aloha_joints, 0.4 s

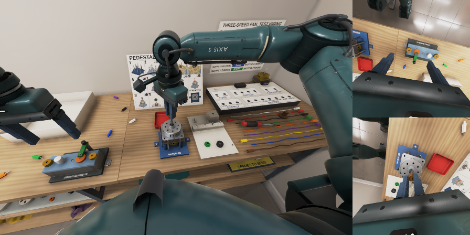R joints 108 23 -97 102 -74 87 -43, 416 -45 186, 1 0 -100, 87 50 0, 14. L joints 108 68 -84 127 109 -103 62, 333 261 231, 1 -1 -100, -1 100 -1, 88. Torso joints 383. Base. Head -10 45. Camera 110 -13 473, 70 -12 -71, -17 -99 0
[1.889, 1.184, -1.473, 2.214, 1.909, -1.798, 1.083, 0.80, 1.877, 0.405, -1.691, 1.776, -1.300, 1.517, -0.746, 0.13, 0.383, 0.000, 0.000, 0.000, -0.166, 0.785]

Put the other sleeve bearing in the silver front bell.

[1.888, 1.182, -1.474, 2.210, 1.908, -1.798, 1.082, 0.80, 1.864, 0.407, -1.700, 1.782, -1.315, 1.505, -0.744, 0.00, 0.383, 0.000, 0.000, 0.000, -0.165, 0.785]
